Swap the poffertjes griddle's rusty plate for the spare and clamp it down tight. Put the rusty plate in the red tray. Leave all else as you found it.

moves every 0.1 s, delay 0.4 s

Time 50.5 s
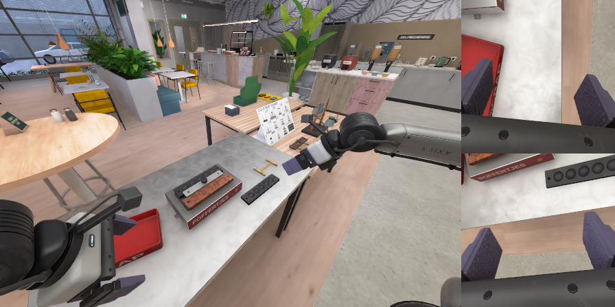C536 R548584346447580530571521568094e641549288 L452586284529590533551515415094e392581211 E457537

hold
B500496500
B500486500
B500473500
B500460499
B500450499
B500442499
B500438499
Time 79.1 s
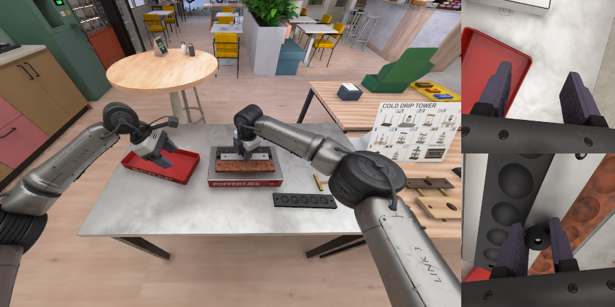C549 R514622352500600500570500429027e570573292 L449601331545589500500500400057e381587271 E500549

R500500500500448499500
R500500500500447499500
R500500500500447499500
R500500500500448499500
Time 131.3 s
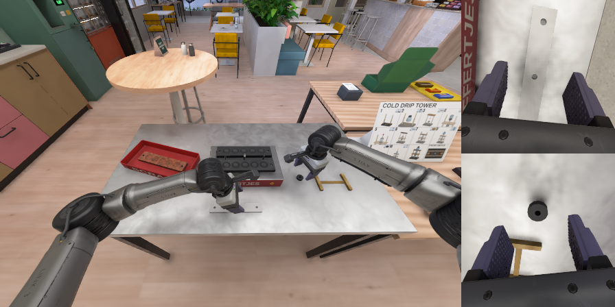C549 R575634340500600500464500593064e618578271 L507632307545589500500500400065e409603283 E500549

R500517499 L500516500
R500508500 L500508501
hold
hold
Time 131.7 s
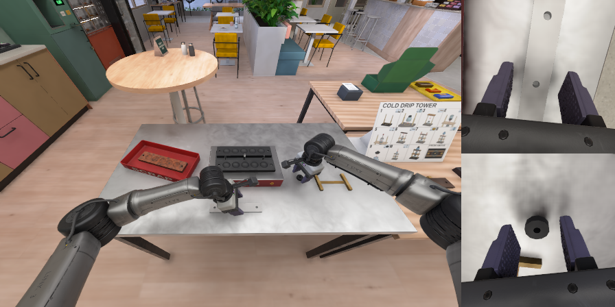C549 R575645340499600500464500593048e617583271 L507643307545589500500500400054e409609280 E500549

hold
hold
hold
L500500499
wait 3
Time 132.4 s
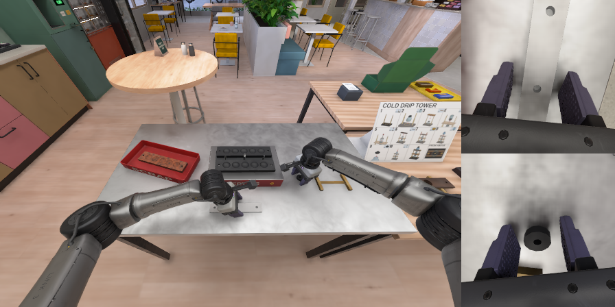C549 R575647340500600500464500593048e616584271 L507645307545589500500500400054e409610280 E500549

R500500500500501500460 L500500500500500499460
R500500500500501500460 L500500500500500499460
R500500500500500500460 L499500500500500500460
L499500500500500500460
R500500500500500500460 L500500500500500500460
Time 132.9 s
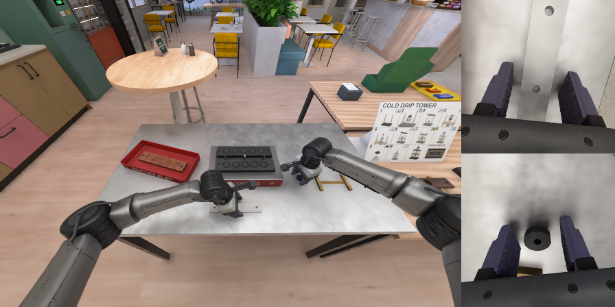C549 R575647340500600500464500593048e616584271 L507645307545589500500500400054e409610280 E500549

R500500500500500500464 L500500500500500500466
hold
hold
hold
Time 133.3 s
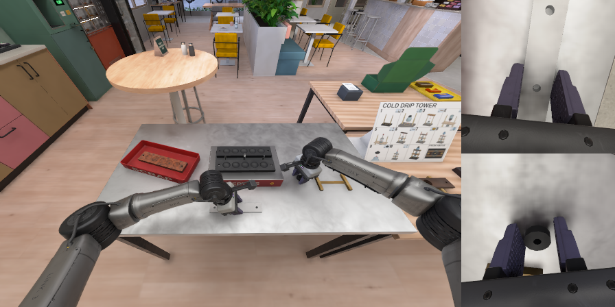C549 R575647340500600500465500593028e616584271 L506645307545589500500500400034e408610280 E500549

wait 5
R500497500 L500497500
R500492500 L500490500
R500485500500498500500 L501478501
R500480501500494499500 L500465501
R499480501500489499500 L500454501
R498483501500485500500 L501447504
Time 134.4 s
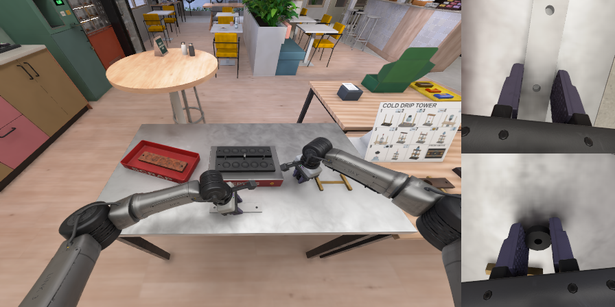C549 R575646340500600500464500593027e617583271 L506644307545589500500500400033e408609280 E500549

R498486500500483500500 L503450513
R498486501500483500500 L506460528
R498485501500483500500 L510473542
R499486501500482500500 L511487551
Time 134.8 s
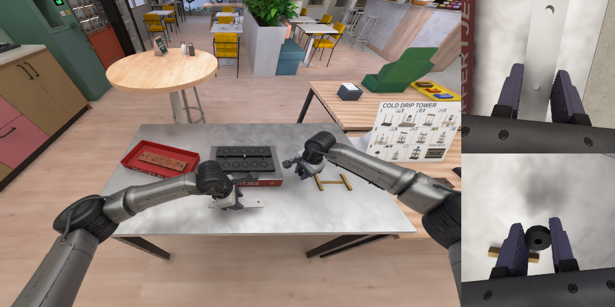C549 R574638340500600500454500589027e617579271 L506628307545589500500500400033e409600284 E500549

R499486500500482500500e500490501 L512496554501499500500
R498486500500483500500 L512500554
R498486500500483500500 L511500553
R498487501499482500500 L510500549
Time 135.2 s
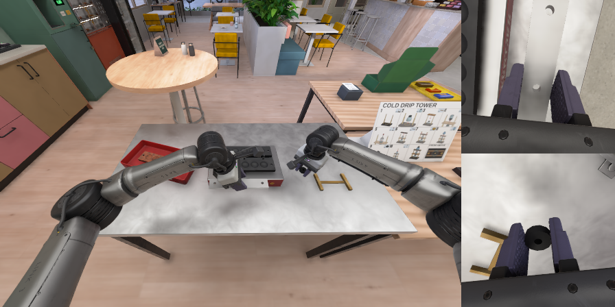C549 R574632340500600500432500573027e617577271 L509613321545589500500499400033e418591289 E500549

R498487501500482500500 L507504537
R498486500500483500500 L504508521
R498486499500483500500 L501509509
R497487500500482500500 L500506503500500501500
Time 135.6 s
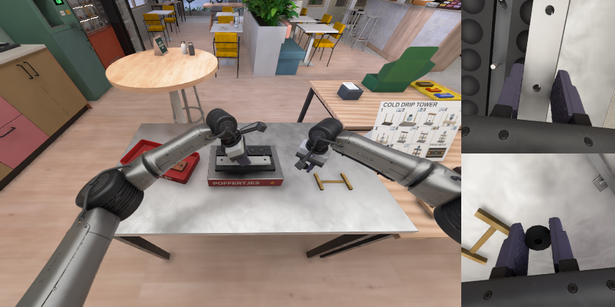C549 R576623342500600500413500550027e620571273 L518610347545589500501499400033e438584294 E500549

R498487501500483500500
R499488501500485500500
R499491501500489500500
R499494500500492500500
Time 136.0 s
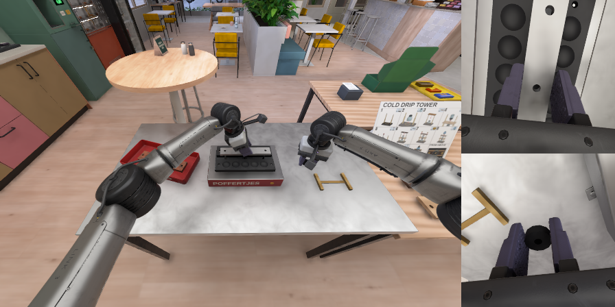C549 R575618342500600500404500528027e620569273 L519613353545589500501500400033e444584294 E500549

R499497500500496500500
hold
hold
L500500500
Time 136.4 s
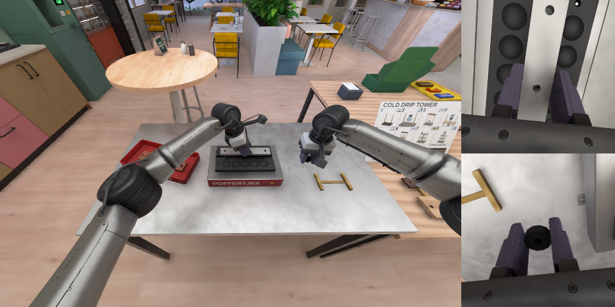C549 R575613342500600500400500508027e620567274 L520613353545589500501500400033e444584294 E500549

L500501500500500499500
L500502500
L500504500
L500505500
L500505500
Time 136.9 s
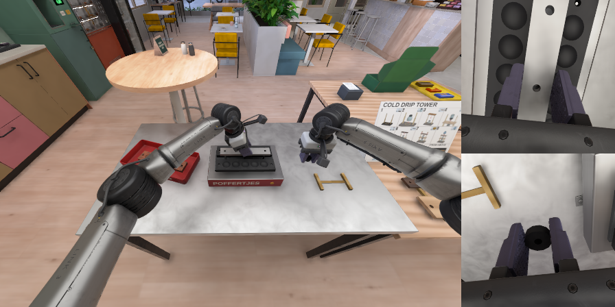C549 R575613342500600500400500506027e620567274 L519613353545589500501500400033e444584294 E500549

L500505500
L500505500
L500505500
L500505500
